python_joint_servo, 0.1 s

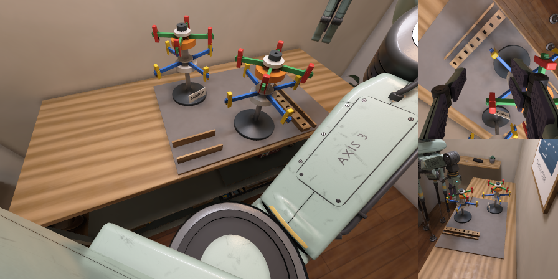R joints 37 123 -90 45 -65 113 110, 813 -103 340, 0 0 -100, -100 10 0, 60. Torso joints 598. Base. Camera 225 24 538, 56 19 -81, 33 -95 0
arm.servo_j([0.638, 2.148, -1.563, 0.792, -1.137, 1.970, 1.915])
arm.gripper.move(0.060)
torso.move(0.598)
base.move(0.000, 0.000, 0.000)

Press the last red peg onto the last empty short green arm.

arm.servo_j([0.669, 2.139, -1.578, 0.726, -1.165, 1.983, 1.808])
